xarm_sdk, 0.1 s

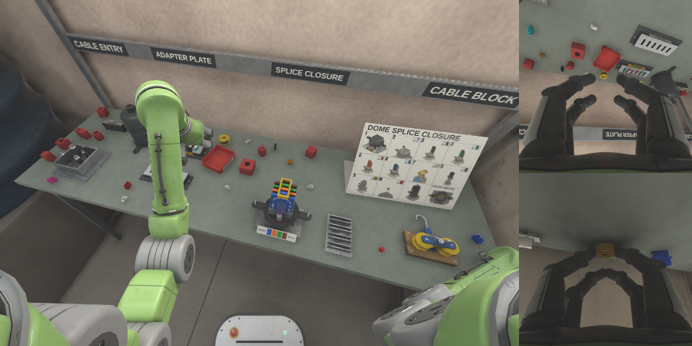R 307 -810 829, 18 -66 -73, 96 26 0, 21, tips 19 -18 146, 18 18 146, -18 6 145, -18 -5 145. L 584 187 1133, 50 0 -87, 0 100 0, 29, tips 18 23 147, 18 -22 146, -18 -22 146, -18 22 146. Base. Head 0 52. Camera 108 -2 1599, 61 0 -79, 0 -100 0
right.set_servo_cartesian([307.3, -810.3, 829.0, 179.8, 43.2, 105.2])
right.set_gripper_position(139)
right.move_thumb(18.6, -18.5, 145.7)
right.move_index(18.4, 18.1, 145.9)
right.move_middle(-18.4, 5.6, 145.3)
right.move_ring(-18.4, -4.5, 145.3)
left.set_servo_cartesian([583.8, 187.1, 1132.8, 179.7, 29.9, 180.0])
left.set_gripper_position(194)
left.move_thumb(18.4, 22.6, 146.7)
left.move_index(18.4, -22.2, 146.4)
left.move_middle(-18.4, -21.8, 146.5)
left.move_ring(-18.4, 21.7, 146.5)
base.move(0.0, 0.0, 0.0)
head.move(0.0, 52.1)

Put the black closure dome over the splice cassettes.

right.set_servo_cartesian([307.7, -809.3, 843.3, 179.8, 43.2, 105.2])
right.set_gripper_position(38)
right.move_thumb(18.6, 3.2, 136.1)
right.move_index(18.4, -13.5, 130.3)
right.move_middle(-18.4, -23.1, 127.0)
right.move_ring(-18.4, 23.9, 126.8)
left.set_servo_cartesian([583.7, 187.2, 1132.8, 179.8, 29.8, 180.0])
left.set_gripper_position(193)
left.move_thumb(18.4, 22.7, 146.7)
left.move_index(18.4, -22.7, 147.1)
left.move_middle(-18.4, -22.1, 146.6)
left.move_ring(-18.4, 22.0, 146.5)
